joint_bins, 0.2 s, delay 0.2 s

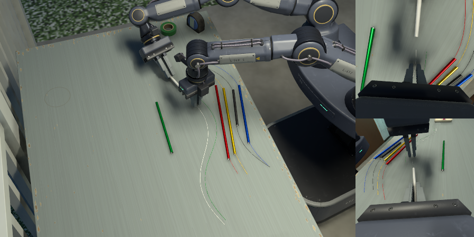R joints 24 70 13 25 19 102 68, 625 -262 26, -11 82 -57, 99 13 0, 8. L joints -38 78 -26 30 8 84 126, 600 -109 23, 0 0 -100, -99 -14 0, 8. Torso joints 394. Camera 1057 714 1196, -25 -54 -80, -90 44 -2

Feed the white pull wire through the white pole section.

128 128 128 128 128 128 128 15 128 128 128 129 128 128 128 21 128
